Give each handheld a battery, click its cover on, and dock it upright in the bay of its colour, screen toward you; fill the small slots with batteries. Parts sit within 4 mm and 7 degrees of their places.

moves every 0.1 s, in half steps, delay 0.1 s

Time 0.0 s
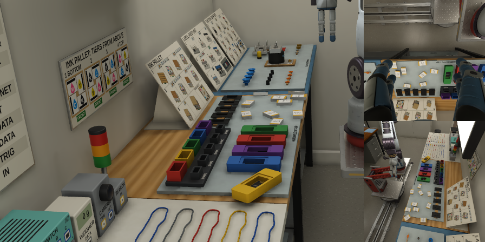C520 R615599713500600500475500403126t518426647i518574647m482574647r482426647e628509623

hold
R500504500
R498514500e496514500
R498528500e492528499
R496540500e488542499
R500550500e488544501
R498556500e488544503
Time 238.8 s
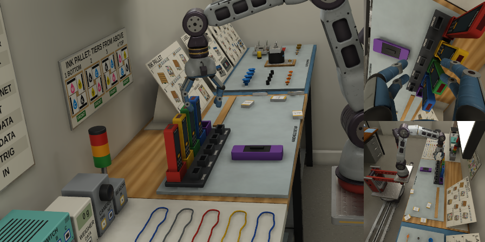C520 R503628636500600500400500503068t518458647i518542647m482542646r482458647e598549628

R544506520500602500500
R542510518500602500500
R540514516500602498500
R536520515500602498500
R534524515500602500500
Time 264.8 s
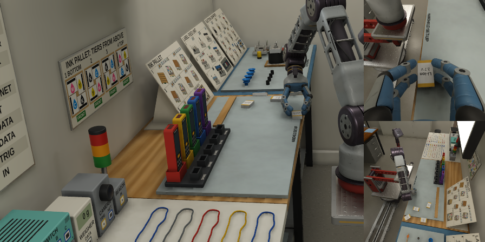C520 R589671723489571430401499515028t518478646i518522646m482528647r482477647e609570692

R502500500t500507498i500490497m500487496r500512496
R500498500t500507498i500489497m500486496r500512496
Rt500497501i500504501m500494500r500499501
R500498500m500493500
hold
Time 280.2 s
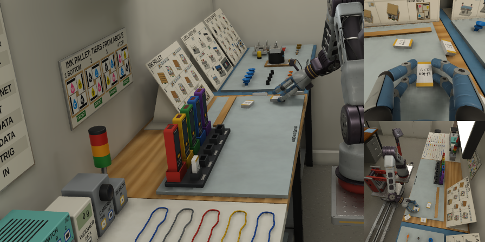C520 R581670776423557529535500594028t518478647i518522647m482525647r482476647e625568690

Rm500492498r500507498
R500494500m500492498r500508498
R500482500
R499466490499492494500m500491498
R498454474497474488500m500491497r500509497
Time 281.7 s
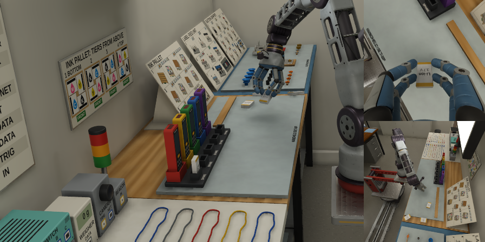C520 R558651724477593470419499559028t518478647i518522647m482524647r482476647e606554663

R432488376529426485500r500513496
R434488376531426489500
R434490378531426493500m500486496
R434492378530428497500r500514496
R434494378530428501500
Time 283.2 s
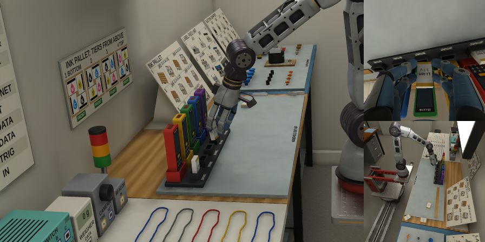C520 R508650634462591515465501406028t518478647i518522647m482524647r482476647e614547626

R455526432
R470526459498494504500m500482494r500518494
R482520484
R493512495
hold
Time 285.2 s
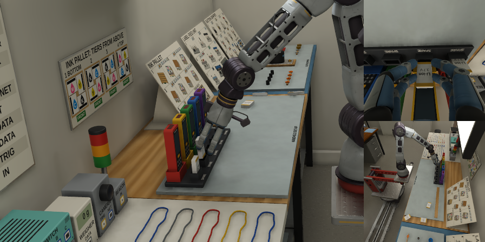C520 R501659624456589511475500403028t518478647i518522647m482523647r482477647e605548624

R502514500
R504512500r500523492
R504512500m500477492
R504514498
R502516498
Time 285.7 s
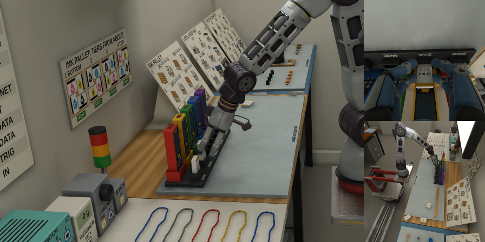C520 R501662624456589511475500403028t518478647i518522647m482523647r482477647e604548624

R502514500
R502512502m500476491
R502508500r500524491
R500504500
hold
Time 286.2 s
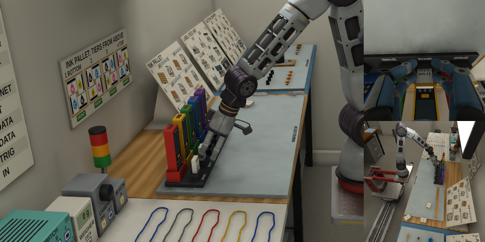C520 R502664624456589511475500403028t518478647i518522647m482523647r482477647e602548624

hold
Rm500475491
Rt500496500i500504500m500479492r500521492
Rt500493500i500507500m500483493r500517493
Rt500490500i500510500m500488494r500512494
Rt500491500i500509500m500491495r500509495
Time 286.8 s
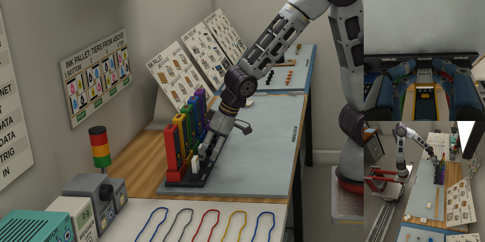C520 R502665624456589511475500403040t518472647i518528647m482524646r482476646e602548624

Rm500493495r500507496
Rm500494497r500505497
Rm500496498r500503498
Rm500498499r500502499
Rm500499500r500501500
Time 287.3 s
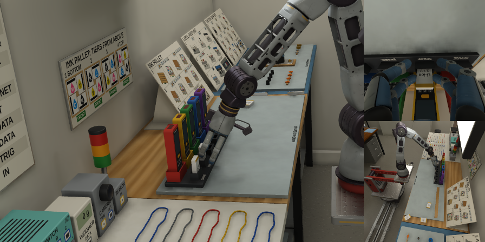C520 R502665624456589511475500403052t518466647i518534647m482525644r482475644e602548624

Rm500501500r500499500
Rm500503501r500497501
Rm500504501r500496501
R500492500m500506502r500494502
R500478500m500506502r500494502
R502464500500502500500i500499500m500502501r500499501
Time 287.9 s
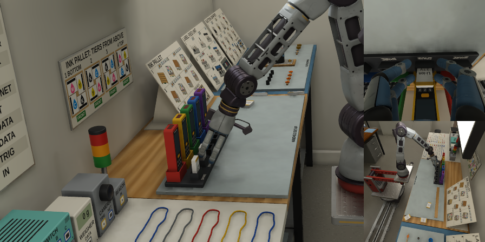C520 R502663624456589511475500403052t518466647i518534647m482531646r482469646e603548624

R504456502500506498500t500504499i500494499m500494499r500506499
R507456511497520494500t500501500i500498500m500499500r500501500
R513464527495544488500t500502500i500497500m500498500r500502500
R519476548492568483500i500501501m500503501r500497501
R527482570488588481500
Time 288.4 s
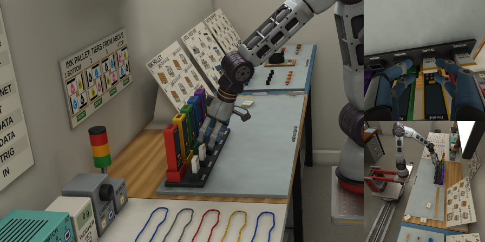C520 R504653629466592519450499414046t518468646i518530647m482529646r482471646e607547625

R530488585484598481500i500501500
R535492595480602482500r500499500
R536498599477602486500
R538502603475602490500
R538508603473600495500
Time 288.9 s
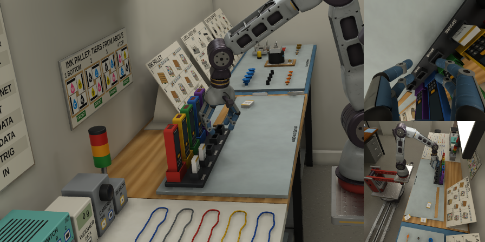C520 R514652653496599516401499483047t518469646i518531647m482531647r482469647e601549629

R536512603474598500500
R533518591480582504500
R527522572486558503500
R519524546492532501500
R508520523498514500500
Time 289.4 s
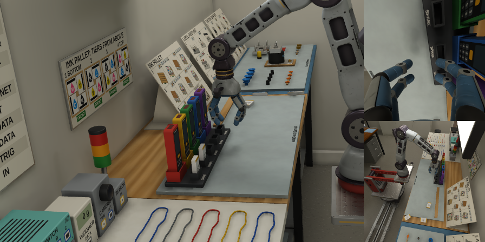C520 R522657673500600500410500543047t518469646i518531647m482531647r482469647e597550637

R503512508
hold
hold
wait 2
B500495500
B500486500
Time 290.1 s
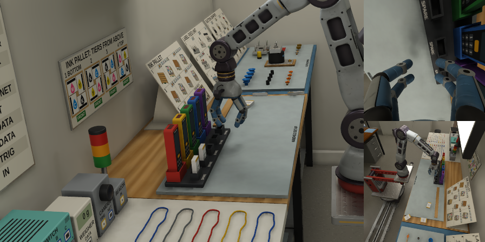C520 R522658674500600500410500545047t518469646i518531647m482531647r482469647e597550638

B500475500
B499464500
B499455500
B500446500
B500439500
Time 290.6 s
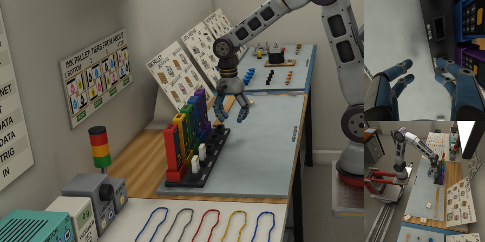C520 R526658689500600500410500545047t518469646i518531647m482531647r482469647e602550656

R500500500 B499434500
B499430500
B499427500
B499425500
B499426500
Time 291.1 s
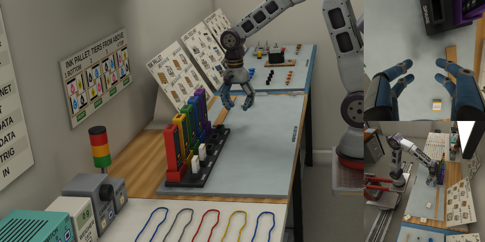C520 R535658722500600500410500545047t518469646i518531647m482531647r482469647e611550690

B499429500
B499432500
B500437500
B500444500
B499453500
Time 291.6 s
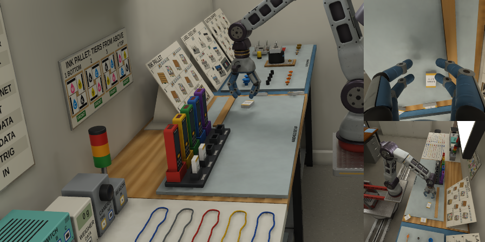C520 R544658756500600500410500545047t518469646i518531647m482531647r482469647e619550722

B499461500
B500471500
B500481500
hold
hold
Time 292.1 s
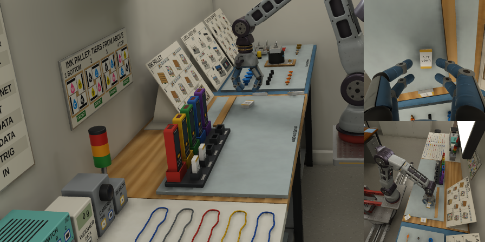C520 R548658771500600500410500545047t518469646i518531647m482531647r482469647e623550735

hold
hold
hold
R500500502490500505500
R500500502479500510500
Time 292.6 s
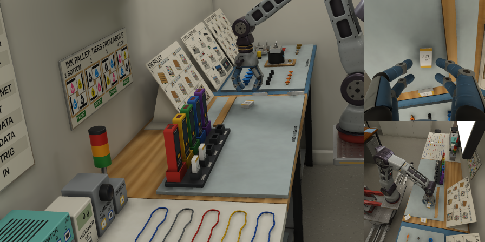C520 R548658770500600500410500544047t518469646i518531647m482531647r482469647e623550735

R503504506460500520500
R501510506440500528500
R501516510429500535500
R497518510427500537500
R497518508439500532500
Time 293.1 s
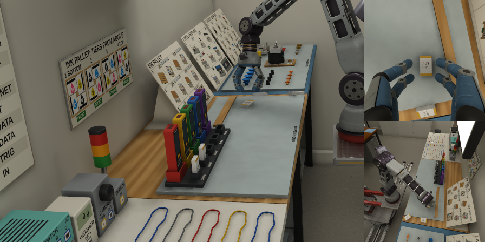C520 R548660771480588458410501544047t518469646i518531647m482531647r482469647e620553748

R497518506456500522500
R498514500477500512500
R500512498
hold
R500504500
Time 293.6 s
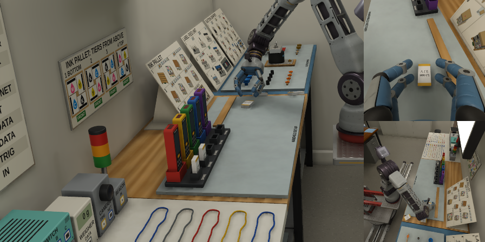C520 R547663771469571437410500544047t518469646i518531647m482531647r482469647e615557757

hold
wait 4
R500506498
R500512498500502500500
R500518496
R500522496
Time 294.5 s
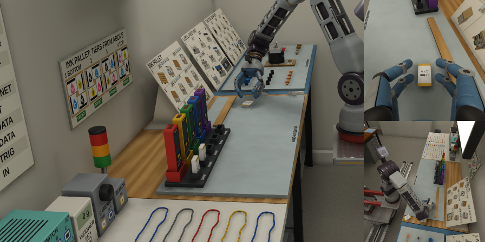C520 R547665770468571437411500545047t518469646i518531647m482531647r482469647e615558758

R498524498
R500524500
R500520500
R500516500
R500510500
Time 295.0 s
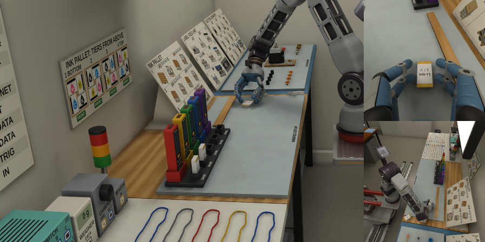C520 R547670770468571437411500545047t518469646i518531647m482531647r482469647e612560760

hold
R500500500
Rt500501500i500498500m500498500r500502500
Rt500505500i500495500m500495500r500505500
hold
Rt500505500i500495500m500495500r500505500
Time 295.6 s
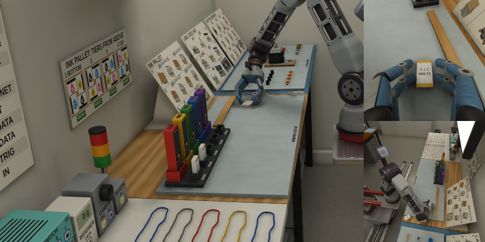C520 R547671770468571437411500545040t518472646i518528647m482528647r482472647e612560760

Rt500505500i500495500m500495500r500505500
Rt500502500i500498500m500499500r500501500
Rt500502499i500495498m500494498r500506498
Rt500505498i500491497m500489497r500511497
Rt500507498i500488496m500486496r500514496
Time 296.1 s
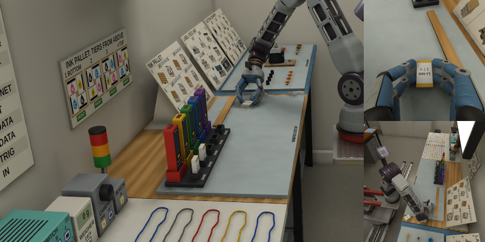C520 R547671770468571437411500545028t518478645i518521645m482524646r482476646e612560760

hold
hold
Ri500499500r500512496
Rt500495502i500509504m500498500r500502500
Rm500497500
R500498500i500508503r500503500
